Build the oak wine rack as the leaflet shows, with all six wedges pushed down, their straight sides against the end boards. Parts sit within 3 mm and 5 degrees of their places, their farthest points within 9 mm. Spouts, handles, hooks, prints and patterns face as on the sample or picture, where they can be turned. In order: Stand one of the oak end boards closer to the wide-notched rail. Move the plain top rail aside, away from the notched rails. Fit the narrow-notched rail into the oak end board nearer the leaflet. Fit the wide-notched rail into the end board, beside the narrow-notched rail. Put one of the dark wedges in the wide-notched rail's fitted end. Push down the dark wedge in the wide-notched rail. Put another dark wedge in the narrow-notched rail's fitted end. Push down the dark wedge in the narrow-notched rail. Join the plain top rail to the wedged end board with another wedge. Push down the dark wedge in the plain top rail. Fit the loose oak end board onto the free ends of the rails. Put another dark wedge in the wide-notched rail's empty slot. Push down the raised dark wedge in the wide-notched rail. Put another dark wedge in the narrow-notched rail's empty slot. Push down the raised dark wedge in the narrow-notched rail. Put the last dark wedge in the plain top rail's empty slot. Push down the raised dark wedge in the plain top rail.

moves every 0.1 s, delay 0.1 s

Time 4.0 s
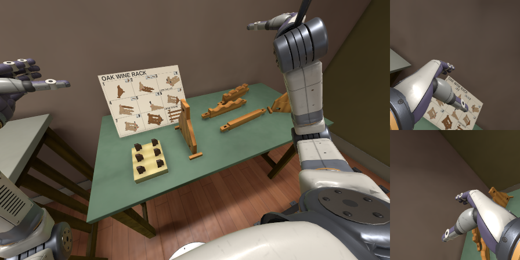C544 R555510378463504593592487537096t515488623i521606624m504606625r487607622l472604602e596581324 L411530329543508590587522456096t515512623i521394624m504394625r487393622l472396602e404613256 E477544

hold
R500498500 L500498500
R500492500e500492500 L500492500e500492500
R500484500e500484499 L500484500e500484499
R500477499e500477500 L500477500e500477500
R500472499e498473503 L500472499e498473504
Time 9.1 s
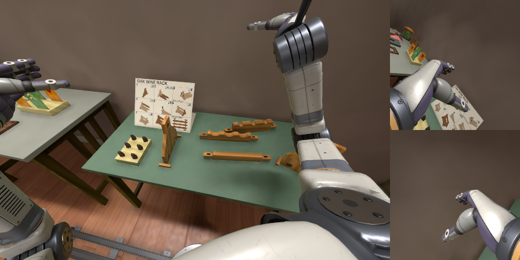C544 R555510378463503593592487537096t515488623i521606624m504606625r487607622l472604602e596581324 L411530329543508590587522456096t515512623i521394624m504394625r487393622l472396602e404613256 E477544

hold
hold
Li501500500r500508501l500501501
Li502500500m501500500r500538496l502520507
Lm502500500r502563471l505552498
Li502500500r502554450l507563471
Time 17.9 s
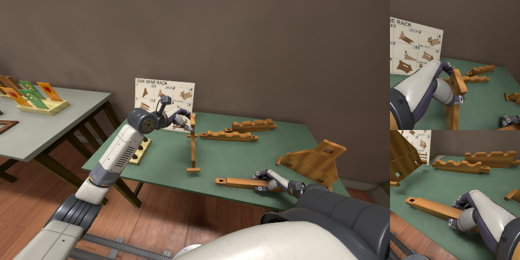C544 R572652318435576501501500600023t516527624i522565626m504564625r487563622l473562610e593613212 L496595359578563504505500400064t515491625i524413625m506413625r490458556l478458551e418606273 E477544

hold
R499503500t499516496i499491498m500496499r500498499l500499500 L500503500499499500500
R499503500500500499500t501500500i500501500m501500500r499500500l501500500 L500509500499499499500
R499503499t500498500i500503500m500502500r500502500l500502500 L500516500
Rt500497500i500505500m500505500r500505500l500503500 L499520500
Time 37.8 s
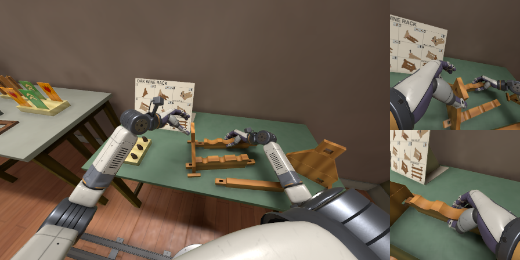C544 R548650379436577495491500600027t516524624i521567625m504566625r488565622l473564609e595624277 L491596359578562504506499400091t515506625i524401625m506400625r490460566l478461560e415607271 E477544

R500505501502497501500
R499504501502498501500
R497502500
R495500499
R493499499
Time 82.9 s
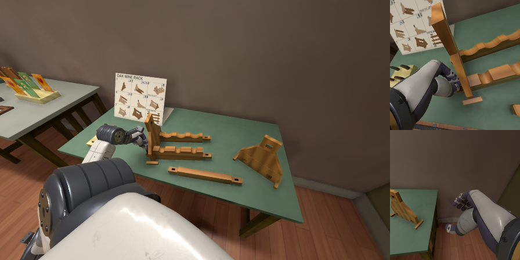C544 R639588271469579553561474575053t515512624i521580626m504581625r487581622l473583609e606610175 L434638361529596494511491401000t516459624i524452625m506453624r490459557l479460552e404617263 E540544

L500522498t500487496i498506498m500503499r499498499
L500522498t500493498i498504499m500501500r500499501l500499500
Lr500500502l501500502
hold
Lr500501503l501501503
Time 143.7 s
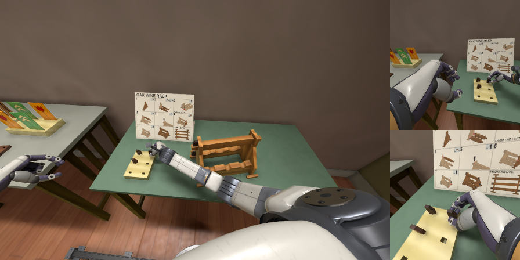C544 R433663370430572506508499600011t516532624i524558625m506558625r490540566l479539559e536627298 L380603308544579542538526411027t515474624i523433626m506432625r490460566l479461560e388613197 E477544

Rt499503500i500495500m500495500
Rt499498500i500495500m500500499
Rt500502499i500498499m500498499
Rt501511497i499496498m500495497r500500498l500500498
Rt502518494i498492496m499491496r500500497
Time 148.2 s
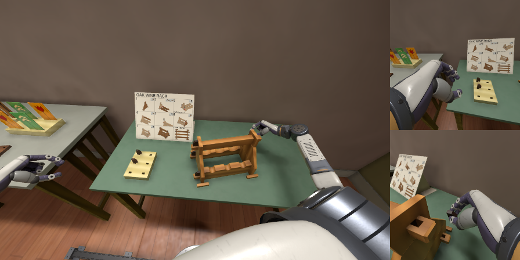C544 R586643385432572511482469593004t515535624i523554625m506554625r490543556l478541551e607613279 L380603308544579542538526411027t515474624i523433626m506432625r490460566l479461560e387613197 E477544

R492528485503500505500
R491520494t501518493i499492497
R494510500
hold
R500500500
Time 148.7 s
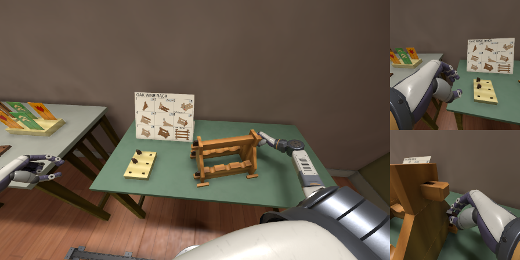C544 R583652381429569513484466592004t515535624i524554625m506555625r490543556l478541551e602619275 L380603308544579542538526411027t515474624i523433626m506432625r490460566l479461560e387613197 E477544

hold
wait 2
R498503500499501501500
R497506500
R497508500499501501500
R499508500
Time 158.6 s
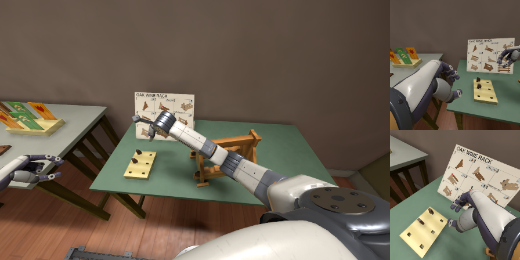C544 R437626364455589493484500599026t515526624i524567626m506567626r490540566l478539560e536614316 L380603308544579542538526411027t515474624i523433626m506432625r490460566l479461560e387613197 E477544

R449525475499509514500
R455536480499511515500
R463545484500512516500e481517469
R477549491500512513500e493510482
R489546496500510510500e500505493
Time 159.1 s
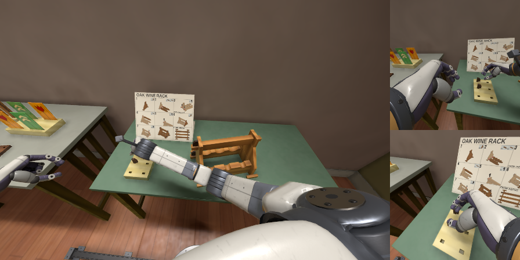C544 R415644355434575502502499600026t515526624i524567626m506567626r490540566l478539560e525621302 L380603308544579542538526411027t515474624i523433626m506432625r490460566l479461560e388613198 E477544

R497537500499506506500e501503496
R500525500e501503496
R500512500
R500505499
hold
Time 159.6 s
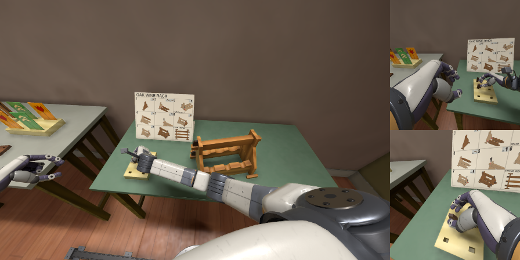C544 R414655355430572505507500600026t515526624i524567626m506567626r490540566l478539560e525622301 L380603308544579542538526411027t515474624i523433626m506432625r490460566l479461560e387613197 E477544

hold
hold
R499504501
R498509502501501500500e499497504
R498514503e498494507
R498515503e499493509
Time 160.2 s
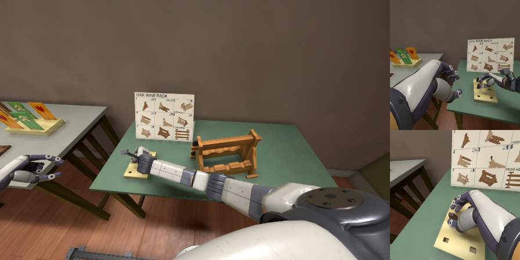C544 R413658356430572506508500600026t515526624i524567626m506567626r490540566l478539560e524621302 L380603308544579542538526411027t515474624i523433626m506432625r490460566l479461560e387613198 E477544

R499514502e498495507
R499512501t500505500i500494500m500495500e499497505
Re499498502
R500502500t500505500i500494500m500495500
Rt500504500i500494500m500494500
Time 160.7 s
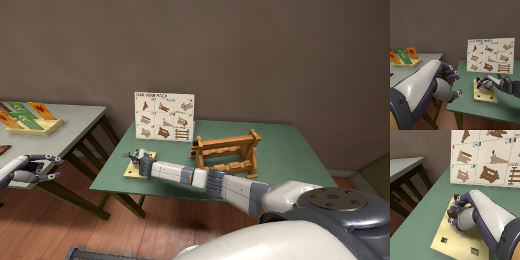C544 R413663356430571506508500600016t515531624i524562626m506562626r490540566l478539560e523620304 L380603308544579542538526411027t515474624i523433626m506432625r490460566l479461560e387613197 E477544

Rt500504500i500494500m500495500
Rt500504500i500494500m500494500
Rt500505500i500493500m500494500
Rt499500500i500498500m500494500
Rt500505498i499496498m500498498
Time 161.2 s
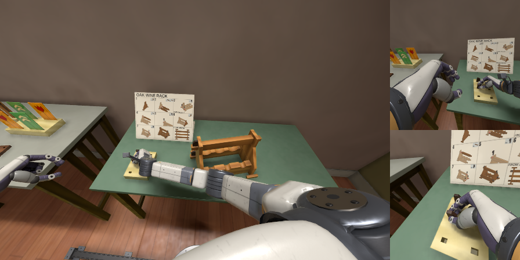C544 R413663356430572506508500600007t515534625i525555627m506556627r490540566l478539560e523620304 L380603308544579542538526411027t515474624i523433626m506432625r490460566l479461560e387613197 E477544

Rt501514495i498494497m500495496r500500498l500500498
Rt502521492i498491496m500492495r500500497l501500497
Rt502521492i498490496m500491495
R500498500r500500497l501501497
R500491500r500500497
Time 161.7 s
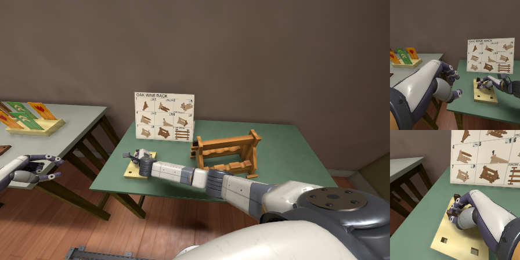C544 R413663356430572506508500600004t516536624i525555626m507556625r491540563l479540556e523620304 L380603308544579542538526411027t515474624i523433626m506432625r490460566l479461560e387613197 E477544

R500483500l500500498
R501475499i497490496r500500497l500500498
R502473498e507496508
R507477491495501502500r499501497l500501498e512500505
R514483483490503504500e518506500
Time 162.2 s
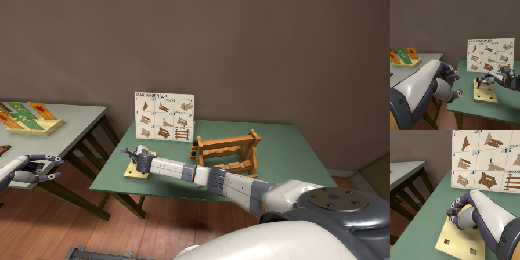C544 R414652355430571505509502600004t515536624i524555626m507556625r490540558l479540553e526619306 L380603308544579542538526411027t515474624i523433626m506432625r490460566l479461560e388613197 E477544

R527489473483505506500e528514493
R537491467478506507500t503520493r500501499l500501498e536517490
R547494465474506507500e544516488
R553496467472505506500e549514488
R558498470473503506500r500501499e554510488
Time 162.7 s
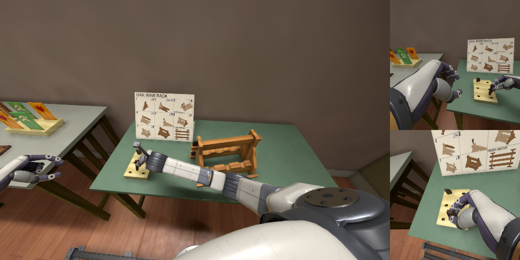C544 R433647339422562487516540590004t516536624i524555626m507556625r490542557l478542551e545626302 L380603308544579542538526411027t515474624i523433626m506432625r490460566l479461560e388613197 E477544

R559499473474500505500
R560499474476498505500
R560499474478497506500
R560498474481495506500
R560497475484494507500e567481486
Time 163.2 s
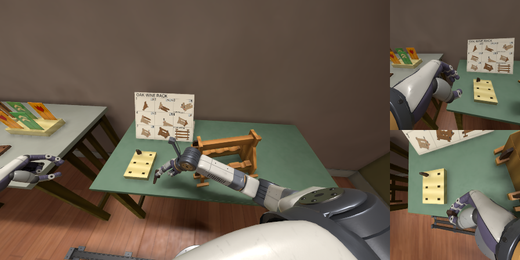C544 R463646324418544464509572568004t516536624i524555626m507556625r490542556l478542551e575626294 L380603308544579542538526411027t515474624i523433626m506432625r490460566l479461560e387613197 E477544

R560495477487493508500
R561493478489492509500
R560490479492491510500
R560489481495491510500
R561487483499491511500
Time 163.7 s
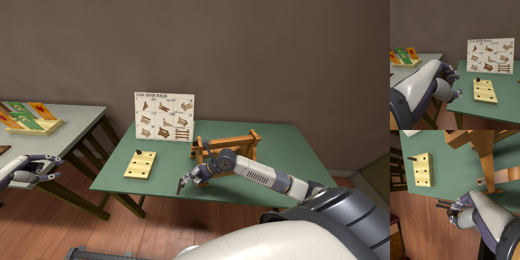C544 R493641313419525447489583555004t516536624i524555626m507556625r490542556l478542551e609608286 L380603308544579543538526411027t515474624i523433626m506432625r490460566l479461560e387613197 E477544

R560486486502492512500
R553486491505493511500
R544488496507495510500
R540489498508496509500
R542489501511496509500
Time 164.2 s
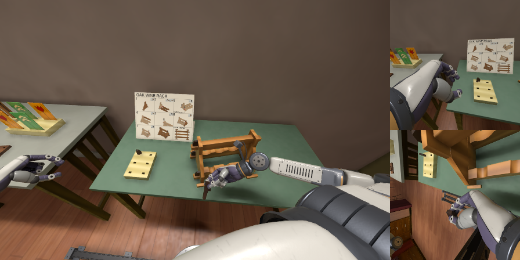C544 R519634308422516440469574560004t516536624i524555626m507556625r490542556l478542551e629581277 L380603308544579543538526411027t515474624i523433626m506432625r490460566l479461560e387613197 E477544

R548487503515497510500
R553486507519498510500e499519431
R558486513524500509500e485537427
R560488519528502507500e477540438
R559491524530504505500
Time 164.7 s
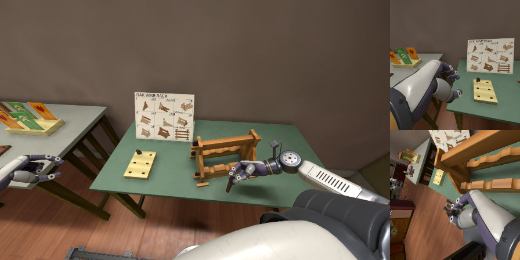C544 R546627314420525446459543581004t516536624i524555626m507556625r490542556l478542551e626591246 L380603308544579543538526411027t515474624i523433626m506432625r490460566l479461560e387613198 E477544

R557494528530506502500
R556497531530508499500
R554500533530509496500e486520493
R553503534529510492500
R551506534527510490500
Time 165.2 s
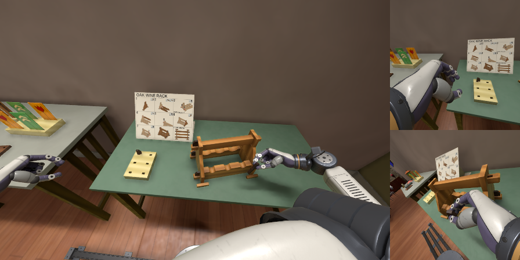C544 R574627331416550477471496596004t516536624i524555626m507556625r490542556l478542551e618601238 L380603308544579542538526411027t515474624i523433626m506432625r490460566l479461560e387613197 E477544

R549509532524510488500
R544510530521510488500
R536509524516508489500
R524509517511506491500e496506505
R510511510508504493500
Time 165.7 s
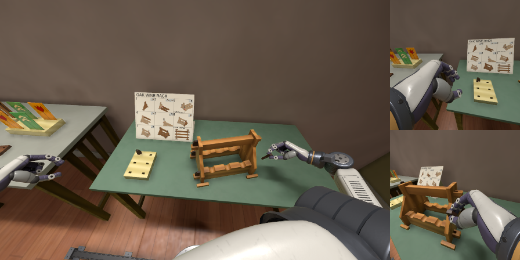C544 R594632345426567508482469593004t516536624i524555626m507556625r490542556l478542551e614608241 L380603308544579542538526411027t515474624i523433626m506432625r490460566l479461560e387613197 E477544

R499512505505503496500
R491512501t504520492m498490495r500501500
R489510499
hold
Rm499491496
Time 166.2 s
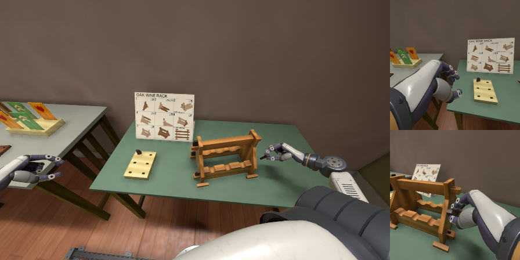C544 R592637347429569513483466592004t516536624i524555626m506555625r490543556l478542551e611611240 L380603308544579542538526411027t515474624i523433626m506432625r490460566l479461560e388613197 E477544

hold
hold
hold
R498507500
R497514501501499501500
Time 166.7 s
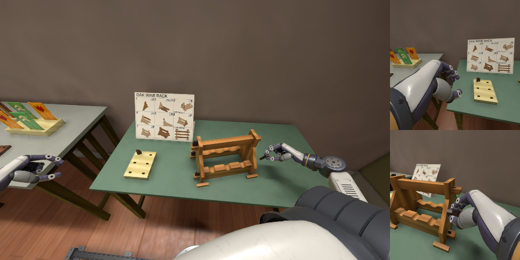C544 R592637347429569513483466592004t516536624i524555626m505555625r490543556l478542551e611611241 L380603308544579542538526411027t515474624i523433626m506432625r490460566l479461560e387613197 E477544

R495523502501499502500
R493528503501499503500
R492531503501499503500t502519493m500492496
R493529503501499503500
R495524502
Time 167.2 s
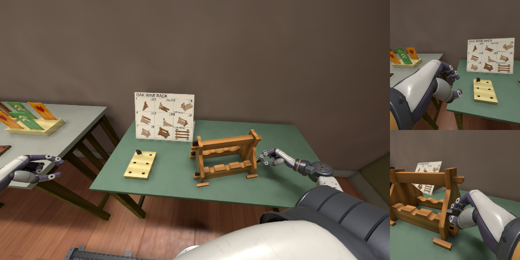C544 R588651348425565513483463591004t516536624i524555626m506555625r490543556l478542551e605618244 L380603308544579542538526411027t515474624i523433626m506432625r490460566l479461560e387613197 E477544

R497517501
R499511500500500499500
R500507499e501499500
R500504498
R501501496
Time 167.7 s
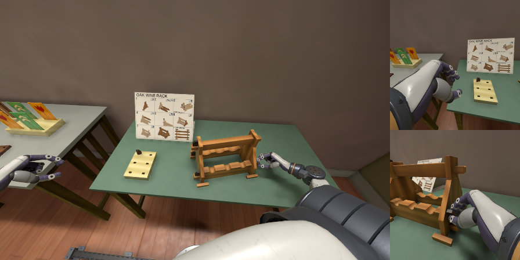C544 R587656348425565513483463591004t516536624i524555626m506555625r490543556l478542551e604619246 L380603308544579542538526411027t515474624i523433626m506432625r490460566l479461560e387613197 E477544

R501500497497500499500
R500499500492500498500
R499499505488500497500
R498499508485500496500
R498500510484501496500
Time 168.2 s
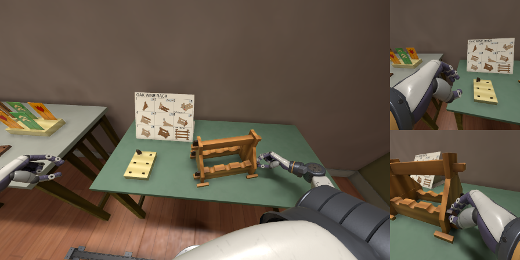C544 R587656348428569503482477596004t516536624i524555626m506556625r490543556l478542551e609615247 L380603308544579542538526411027t515474624i523433626m506432625r490460566l479461560e388613197 E477544

R497502509484501495500
R497505508488500495500
R497508506492500495500
R498508503496500497500
hold
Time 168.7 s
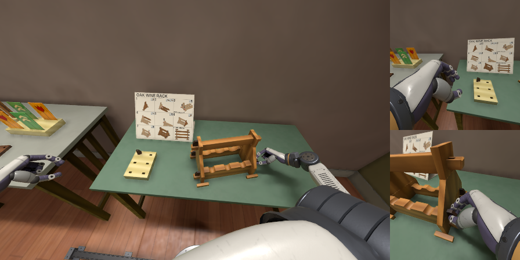C544 R587657352433574491482496598004t517536624i524555626m506555625r490543556l478542551e616609254 L380603308544579543538526411027t515474624i523433626m506432625r490460566l479461560e388613198 E477544

hold
R499504499t500514495i498491497m500494497
R499502499t500505499i499497499m500498499
Rt500499500i500501500m500501500
R499500499500500499500t500497500i500503500m500503500
R498496499499501496500t500495500i500505500m500505500
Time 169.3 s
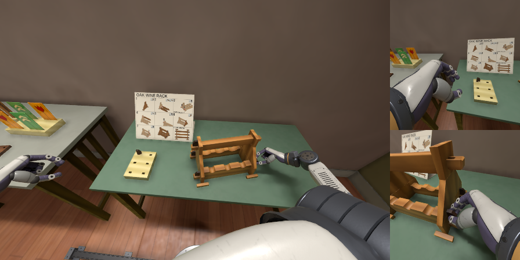C544 R586657351434574490482497598008t517534624i524557626m506557625r490543556l478542551e616608253 L380603308544579542538526411027t515474624i523433626m506432625r490460566l479461560e387613197 E477544

R498491499499502492500t499494500i500510500m500508500r500498503l500498504
R498486500498503488500t499496500i500510499m500506500r500497504l500499503e517476495
R498484499497504485500t499499500i500508499m500503500r500498506l501498506
R497486499497505484500i500502500l501499503
R497490499497505484500t499501500i500498501l500500502
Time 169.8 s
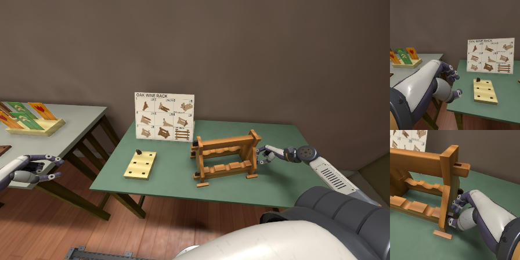C544 R586652351450586490488504599021t516529624i524567625m506564625r490540562l479539556e623597251 L380603308544579542538526411027t515474624i523433626m506432625r490460566l479461560e388613197 E477544

R497493500497505484500r500500502l500500502
R497495500497504485500t499505500i500495500m500495500r500500504l500500503
R498496499498504487500t500505500i500494500
R499498499498503490500t500505500i500494500m500495500
R499499500499502494500t500505500i500494500m500495500
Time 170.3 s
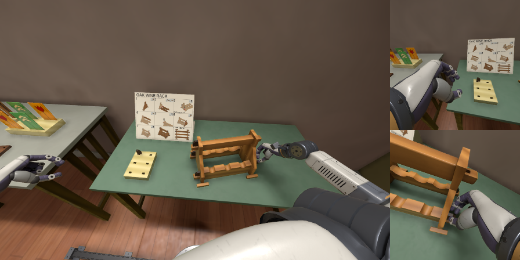C544 R586649350471595489497510599011t515534624i524560626m506559625r490540566l478539559e628590254 L380603308544579542538526411027t515474624i523433626m506432625r490460566l479461560e388613197 E477544

Rt500504500i500493500m500495500
R500502500t500505500i500494500m500495500
R500503500t500505500i500494500m500495500
R500506500t500505500m500496500
R499508500t500503499i499496499m500498499r500500499
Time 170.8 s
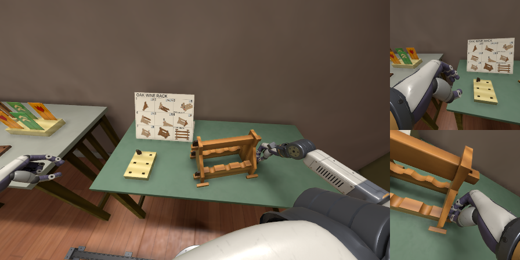C544 R586650351473596489497510599000t515541625i524552626m506551625r490540566l478539559e627590255 L380603308544579542538526411027t515474624i523433626m506432625r490460566l479461560e387613197 E477544

R498511500t501508497i498495498m500497499r500500498l501500499
R498513501t501513495i498493497m500495498r500500497l501500497e500501504
R498515500t501516494i498493497m500494498r500500497
R498517498r500500497
R498517498r500500497l500500498
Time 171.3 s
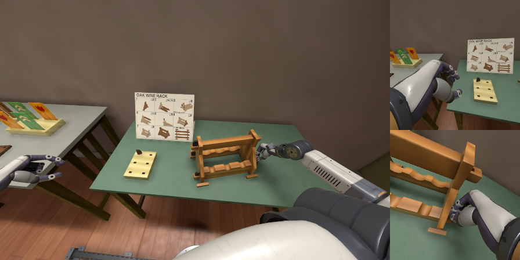C544 R585653352473596490497510600000t516542624i524550625m506548624r490540563l479539556e628590256 L380603308544579543538526411027t515474624i523433626m506432625r490460566l479461560e388613198 E477544

R498516499r500500497l500500498
R498515498
R498515497r500500497l500501498
hold
hold
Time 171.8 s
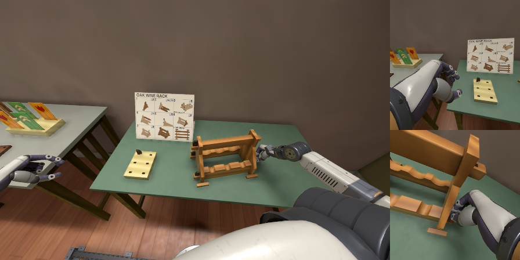C544 R585655352473596490497509600000t516542624i524550625m506548624r491540559l479540553e627591257 L380603308544579543538527411027t515474624i523433626m506432625r490460566l479461560e388613198 E477544

Rr499501498l500501498
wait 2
R499515497r500501499l500501499
R499520496
R500523496
R500523496r500502499
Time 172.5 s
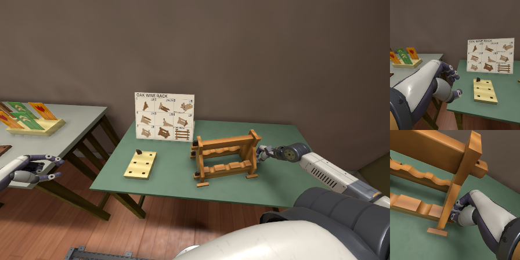C544 R586658352473596490497509600000t516542624i524550625m506548623r490542556l478542551e627592257 L380603308544579543538527411027t515474624i523433626m506432625r490460566l479461560e388613198 E477544

R500523495
R501525495
R501526495
hold
hold
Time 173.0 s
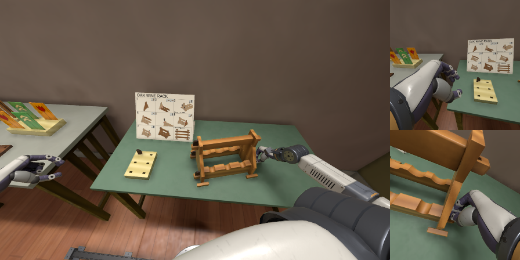C544 R586658353472596492497508600000t516543624i524549625m506547623r490543555l478542551e627592258 L380603309544579543538527412027t515474624i523433626m506432625r490460566l479461560e388613199 E477544

R501517496t500511496i499496498m500499499r500499501
R501508498t499500499i501507501m500507501r500498504l501498503
R503498500t499487501i500511500m501515502r500498507l501498506
R507488500t499483501i500515501m500512501l501498507
R512481498t498481501i499513500m500513501l500499505
R516480492501500501500t499491500r500500502l500499503
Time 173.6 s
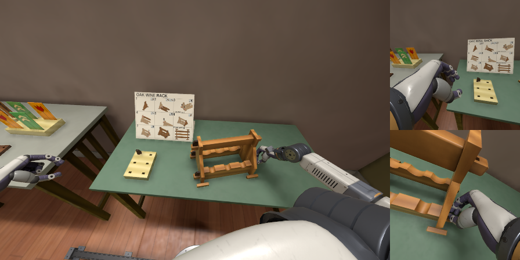C544 R587655351473596489497511599015t515531624i524562626m507561625r490541562l479540557e627590254 L380603308544579542538526411027t515474624i523433626m506432625r490460566l479461560e387613197 E477544

R518484481501501503500t500497500r500500502e496503471
R516487472501501504500t500501500i500501500r500500502e486518458
R503491464501501505500r500500502e476529452
R486495460501501506500e469531453
R467499460501501506500r500499501e470523457
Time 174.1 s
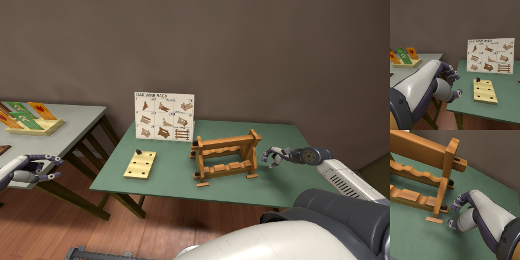C544 R592648339467594491498508600026t515526624i523567625m506567625r490541565l478539559e619598235 L380603308544579542538526411027t515474624i523433626m506432625r490460566l479461560e387613197 E477544

R455502463501501505500e474515462
R446504467501501505500
R443505471501501505500
R440505476501501505500
R439505480500501505500
